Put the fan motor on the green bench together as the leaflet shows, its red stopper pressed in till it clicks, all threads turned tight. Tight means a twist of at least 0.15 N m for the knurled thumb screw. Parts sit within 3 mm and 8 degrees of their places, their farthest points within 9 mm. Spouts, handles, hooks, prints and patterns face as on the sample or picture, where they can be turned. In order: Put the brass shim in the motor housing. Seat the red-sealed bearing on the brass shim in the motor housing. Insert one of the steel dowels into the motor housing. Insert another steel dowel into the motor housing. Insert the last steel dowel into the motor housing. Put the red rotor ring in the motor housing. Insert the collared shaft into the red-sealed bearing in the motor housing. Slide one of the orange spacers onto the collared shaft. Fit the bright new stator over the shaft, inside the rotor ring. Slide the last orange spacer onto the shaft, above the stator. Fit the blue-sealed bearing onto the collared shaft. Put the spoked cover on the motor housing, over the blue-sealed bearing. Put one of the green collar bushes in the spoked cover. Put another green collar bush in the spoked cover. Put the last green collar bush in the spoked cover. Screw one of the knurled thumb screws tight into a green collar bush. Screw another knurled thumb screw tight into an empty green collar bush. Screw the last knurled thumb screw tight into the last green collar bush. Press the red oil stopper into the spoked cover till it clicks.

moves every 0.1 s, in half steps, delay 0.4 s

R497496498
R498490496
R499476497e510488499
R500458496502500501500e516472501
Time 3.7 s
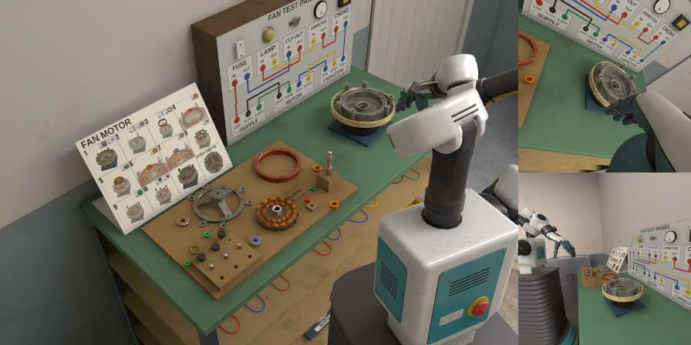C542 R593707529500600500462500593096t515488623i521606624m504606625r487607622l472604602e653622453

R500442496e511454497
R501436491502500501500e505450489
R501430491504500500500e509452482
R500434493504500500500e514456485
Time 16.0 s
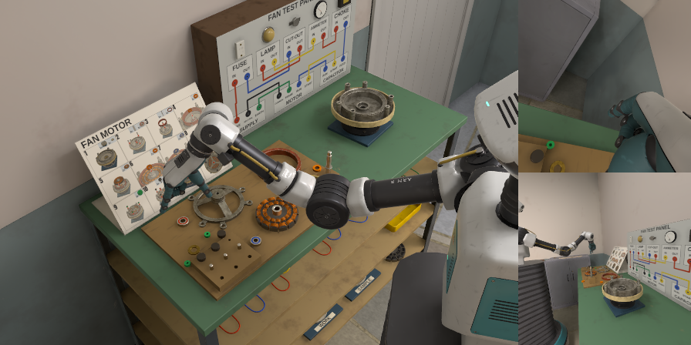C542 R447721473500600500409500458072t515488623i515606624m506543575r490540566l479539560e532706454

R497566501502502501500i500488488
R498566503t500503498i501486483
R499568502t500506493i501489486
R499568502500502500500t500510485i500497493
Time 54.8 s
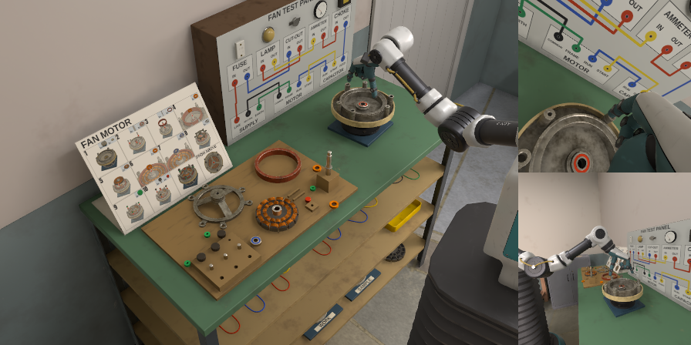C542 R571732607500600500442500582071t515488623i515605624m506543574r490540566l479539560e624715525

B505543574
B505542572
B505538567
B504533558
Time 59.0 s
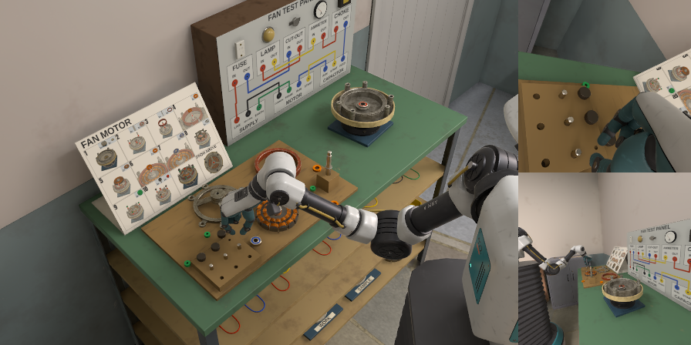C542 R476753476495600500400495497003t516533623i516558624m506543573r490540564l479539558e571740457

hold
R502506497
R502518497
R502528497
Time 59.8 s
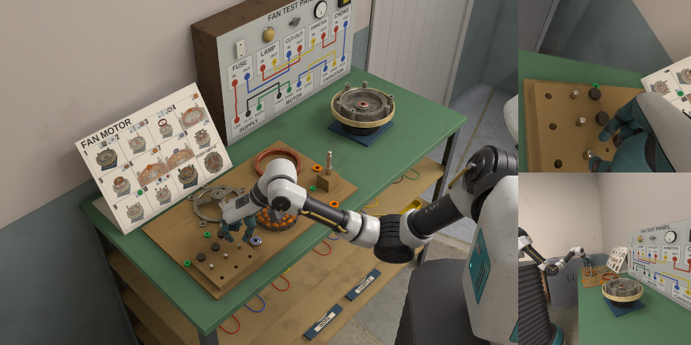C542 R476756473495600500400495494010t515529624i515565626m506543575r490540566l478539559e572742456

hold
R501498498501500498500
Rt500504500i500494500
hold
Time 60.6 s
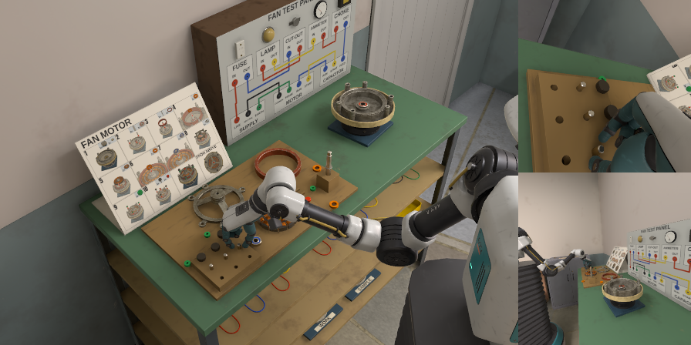C542 R476762473495600500400495494009t515530624i515564626m506543575r490540566l478539559e574743454

Rt500502500i500496499
Rt501508498i502492497m500500498r500500498l501500499
Rt501513495i502487494m500500497r500500497l501500497
Rt502515494i503486494m500500497r500500497
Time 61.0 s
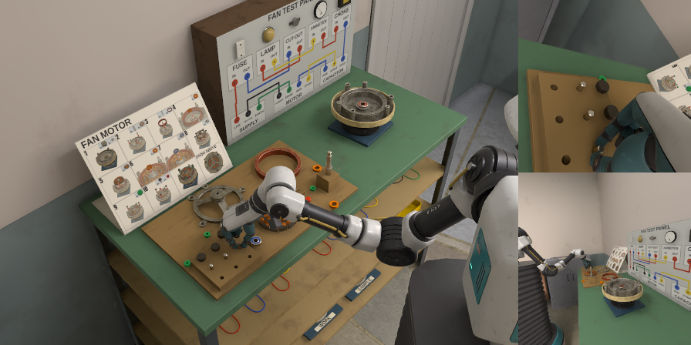C542 R476762473495600500400495494001t515534625i516556626m506543575r490540566l478539559e574742454

Rt501516495i502485495m500500497r500500497l501500497
Rm500500497r500500497
Rt502514495i502485494m500500497r500500497l500500498
Rt502514495m500500497r500500497l500500498
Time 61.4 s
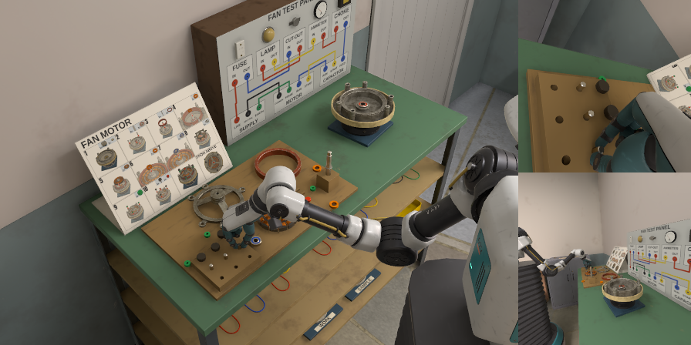C542 R476762473495600500400495494000t515535624i516554625m506543572r490540564l479539557e574743454

hold
R504494498m500500497r500501497l500501498
R503484499
R501470498t502515495m500500497l500501498
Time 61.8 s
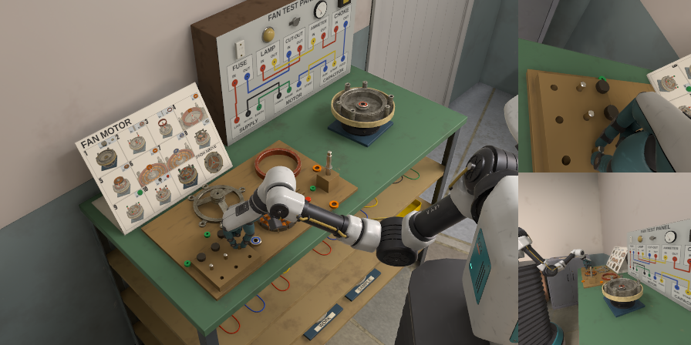C542 R476762473495600500400495494000t515535624i516554626m506544569r490540560l479539555e574743454

R499452502r499501499l500501499
R496438510
R489428533m500501498r499501499l500501499
R480424556
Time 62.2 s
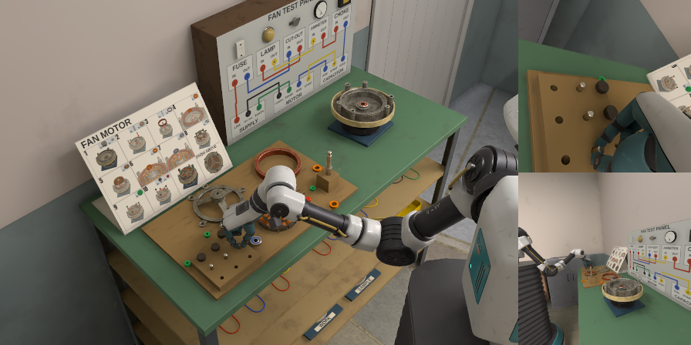C542 R476761473495600500400495494000t515535624i517554626m506544566r491541557l479540552e574743454

R474422573
R472420577r500502499
R475424571
R478434562
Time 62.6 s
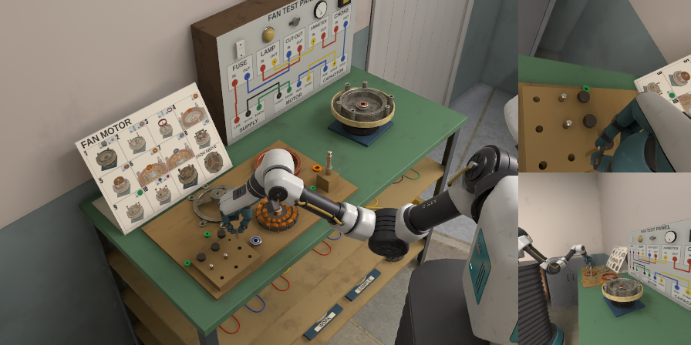C542 R475749477495600500400495494000t515535624i517554626m506544563r490542556l478541551e570739458

R484450544
R490468527
R495484511
hold
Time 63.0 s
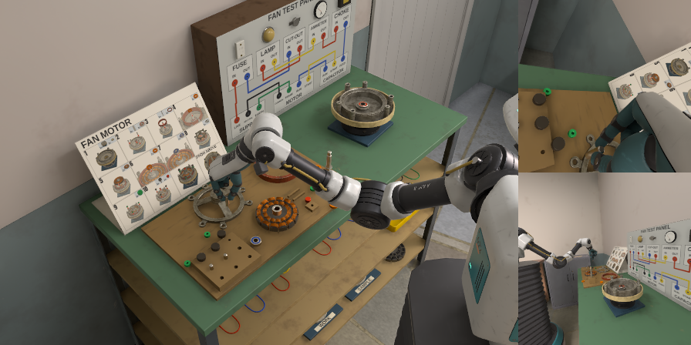C542 R469734493496600500400496494000t515535624i517554626m506545563r490543556l478542551e561727470

hold
hold
B500498498
B500493493
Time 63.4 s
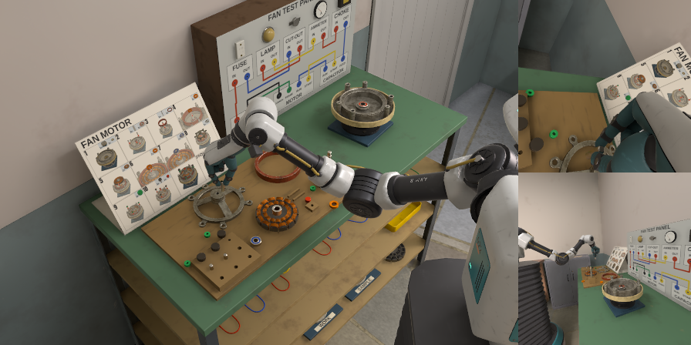C542 R466729498496600500400496494000t515535624i517554626m506545563r490543556l478542551e556720474

R503496499t503515495 B501485485
B501476477
B501467470
B501461463
B502455458
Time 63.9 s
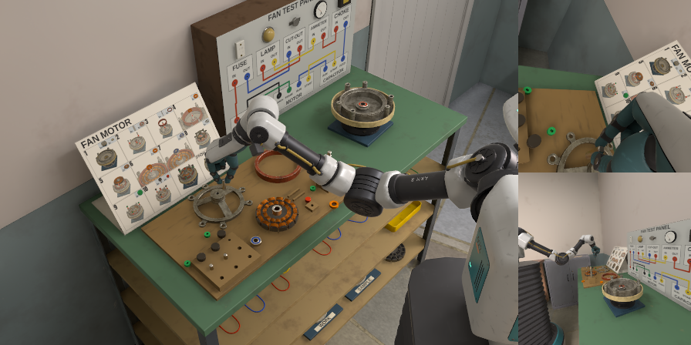C542 R468729501495600500400495496000t515535624i517554626m506545563r490543556l478542551e557720475

B501451453
B501448450
B501445447
B501443446
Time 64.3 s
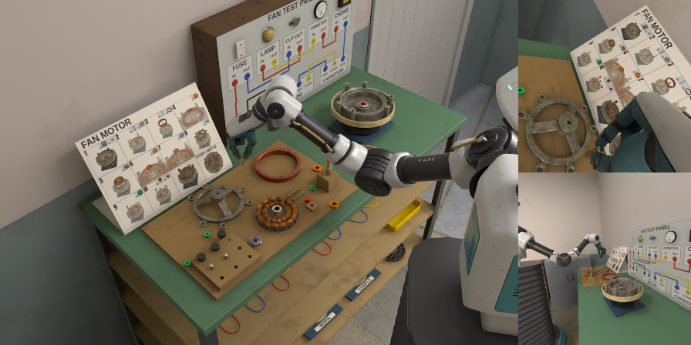C542 R481729529495600500400495505000t515535624i517554626m506545563r490543556l478542551e567720492

B500444446
B500446448
B501449451
B501452454
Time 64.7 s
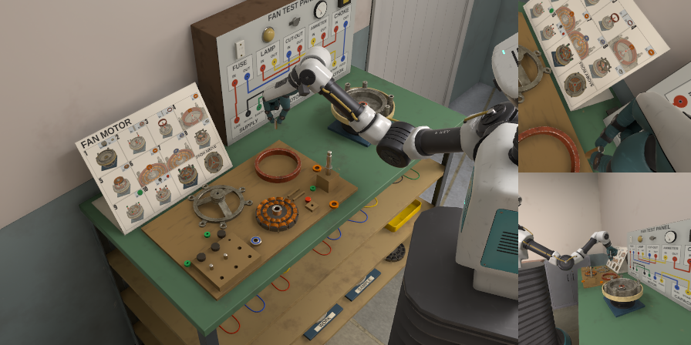C542 R507729569495600501402495520000t515535624i517554626m506545563r490543556l478542551e585720519

B501458460
B501464466
B501471472
B501480480
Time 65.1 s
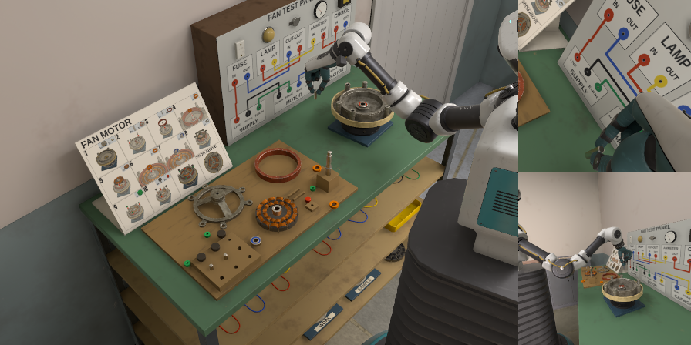C542 R539729605496600502406495535000t515535624i517554626m506545563r490543556l478542551e609720544

B501487488
hold
hold
hold
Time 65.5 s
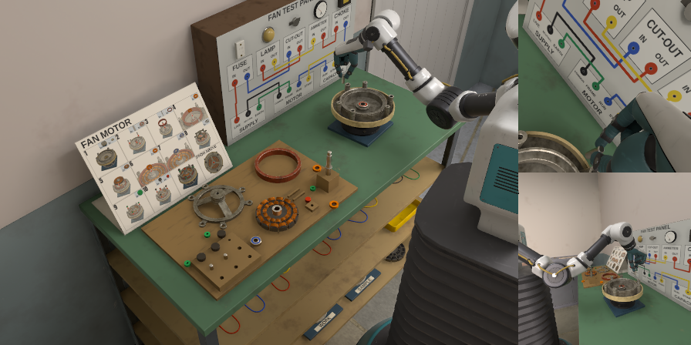C542 R562729625496600502410495544000t515535624i517554626m506545563r490543556l478542551e627720558

hold
hold
hold
hold
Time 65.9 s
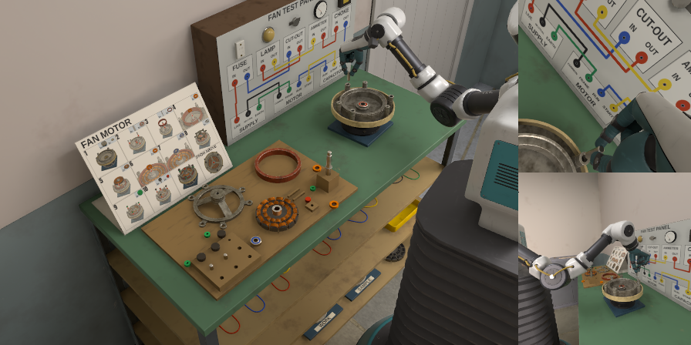C542 R565729627496600502411495545000t515535624i517554626m506545563r490543556l478542551e631721561

hold
hold
R501502498502500501500
R502510501503500502500
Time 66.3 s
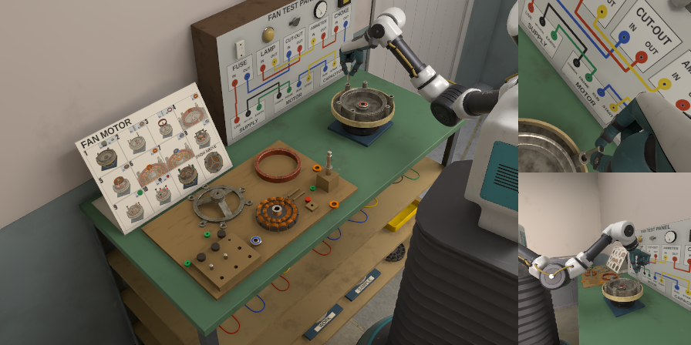C542 R565729627496600502411495545000t515535624i517554626m506545563r490543556l478542551e631720561

R502516501503500502500
R500514500
R500510500502500501500
R499508497
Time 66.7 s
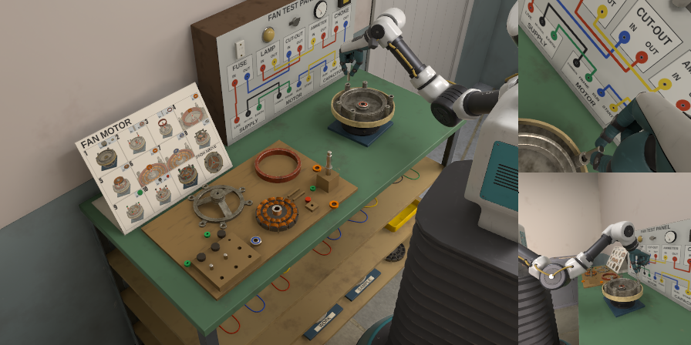C542 R565730627495600503411495545000t515535624i517554626m506545563r490543556l478542551e631721561

R500506496
R500504496
R502506497
R502508497
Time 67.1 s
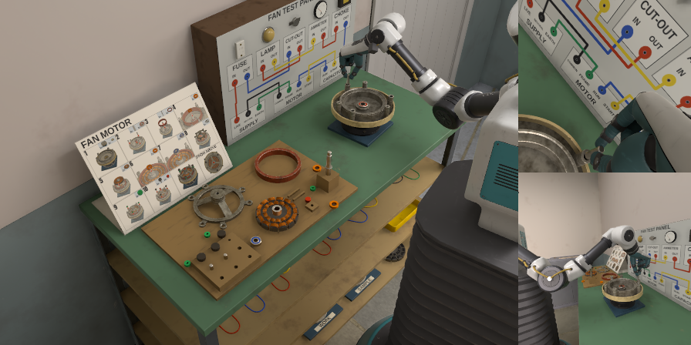C542 R565733628495600504411493545000t515535624i517554626m506545563r490543556l478542551e633722560

hold
hold
R500502496
R500496496t502511497i501489496
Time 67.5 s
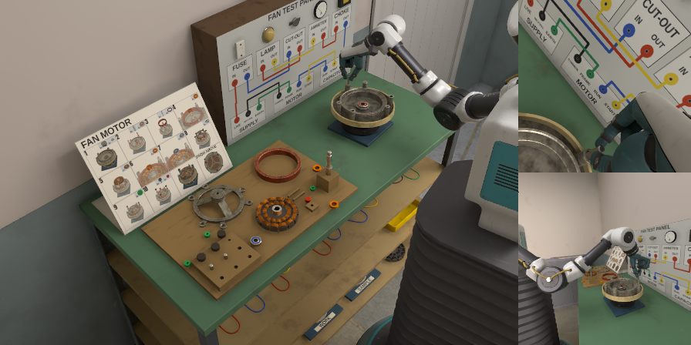C542 R565734628494600505411493545000t515535624i517554626m506545563r490543556l478542551e633723560

Rt501504499i501496499
Rt500499500i500501500
Rt500497500i500503500
Rt500495500i499505500
R499496497t500494500i499508499m500499505r500498504l500499504
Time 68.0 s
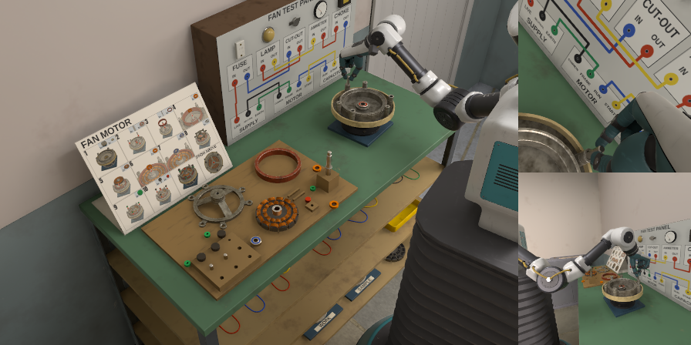C542 R565734628494600504411493545000t515535624i516554626m506545563r490543556l478542551e633723560

Rt500498500m500499504l500499503
Rt500501500i499504500m500499508r500498507l501498505
Rr500499504l500500503
R502486497m500501504r500500504l500500503
